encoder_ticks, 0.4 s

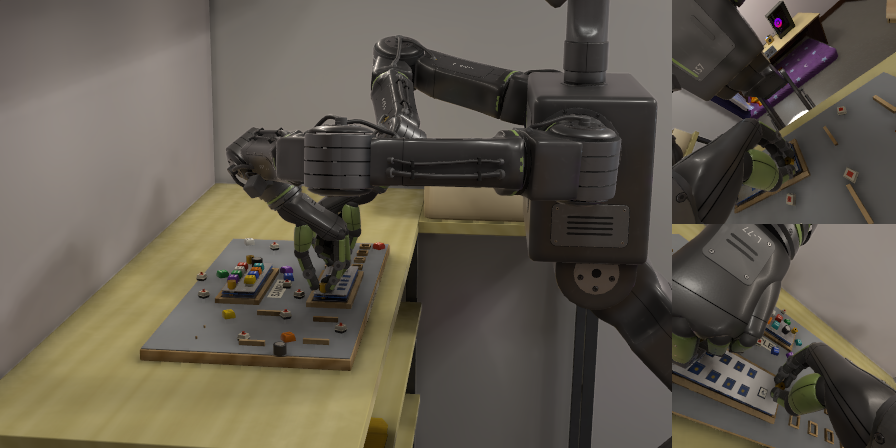R joints 103 28 -110 130 55 -84 113, 404 -66 54, 0 0 -100, 100 -9 0, 6, tips 20 36 124, 23 56 125, 6 59 125, -10 43 56, -22 42 51. L joints 93 18 -101 78 128 -99 -118, 409 68 55, -1 0 -100, 100 4 -1, 4, tips 16 -36 124, 24 -60 126, 6 -51 123, -10 -43 56, -22 -42 51. Torso joints 342. Base. Camera 174 1693 581, 13 -96 -26, -99 -13 0
3223,2363,799,3522,2673,1089,3329,6,20,36,124,23,56,125,6,59,125,-10,43,56,-22,42,51,3109,2251,903,2936,3502,920,707,4,16,-36,124,24,-60,126,6,-51,123,-10,-43,56,-22,-42,51,342,0,0,2048

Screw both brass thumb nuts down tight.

3242,2432,776,3542,2641,1225,3156,23,15,28,124,24,67,125,6,65,124,-10,41,62,-22,40,55,3107,2309,914,2976,3525,1004,842,24,15,-28,123,24,-66,126,7,-68,125,-10,-41,62,-22,-41,55,341,0,0,2048
